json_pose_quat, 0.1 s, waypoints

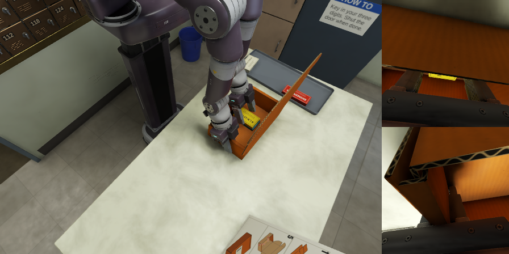R 472 -123 824, 42 1 -91, -2 100 0, 17. L 435 29 836, 48 1 -88, -2 100 0, 70. Base. Camera 591 -452 1519, -36 36 -86, 73 69 -1
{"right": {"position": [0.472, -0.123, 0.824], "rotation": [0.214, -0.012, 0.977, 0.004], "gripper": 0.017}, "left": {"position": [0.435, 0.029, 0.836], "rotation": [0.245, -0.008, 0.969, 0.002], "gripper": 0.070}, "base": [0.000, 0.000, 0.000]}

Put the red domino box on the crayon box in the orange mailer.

{"right": {"position": [0.473, -0.123, 0.823], "rotation": [0.223, -0.015, 0.975, 0.002], "gripper": 0.010}, "left": {"rotation": [0.244, -0.011, 0.970, 0.003]}, "base": [0.001, 0.000, 0.000]}
